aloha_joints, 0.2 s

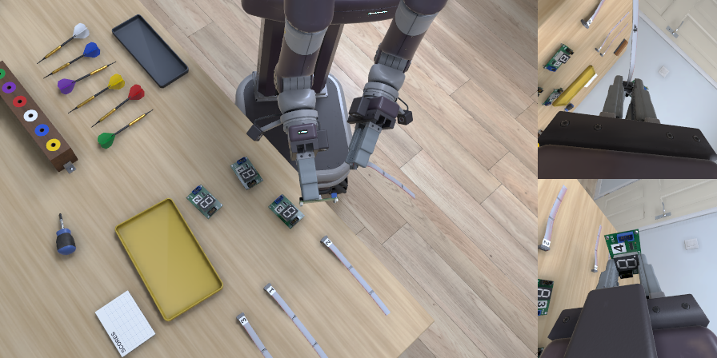R joints -9 42 14 127 7 -77 -82, 554 -136 195, 96 4 -27, 27 -13 95, 33. L joints -28 30 42 113 1 -79 -63, 480 -27 170, 86 -43 -27, 42 30 86, 17. Torso joints 705. Camera 881 -315 1077, -38 11 -92, 11 99 7
[-0.486, 0.525, 0.725, 1.965, 0.023, -1.373, -1.094, 0.18, -0.158, 0.733, 0.236, 2.211, 0.113, -1.338, -1.423, 0.35, 0.705]

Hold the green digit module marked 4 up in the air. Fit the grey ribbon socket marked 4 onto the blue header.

[-0.559, 0.638, 0.723, 1.871, 0.175, -1.531, -1.089, 0.00, -0.205, 0.777, 0.221, 2.212, 0.162, -1.418, -1.747, 0.00, 0.704]
